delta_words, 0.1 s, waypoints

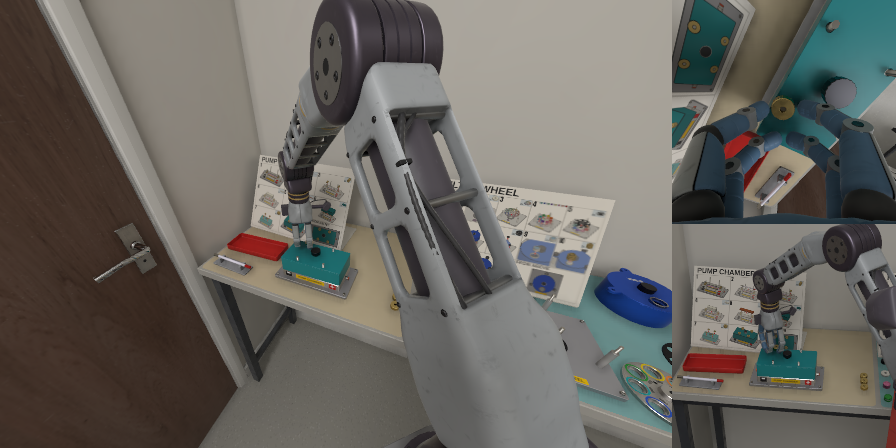R -105 441 581, 0 100 1, 17 1 -99, 29, tips 19 -22 146, 18 22 146, -18 9 142, -18 -10 143. Base. Head -18 33. Camera 541, 0 54 84, 100 0 0

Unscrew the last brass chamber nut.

R right 1 away 8 cw 23 open 2t500499500i500501500m500510503r500490503 B500500500 E501500
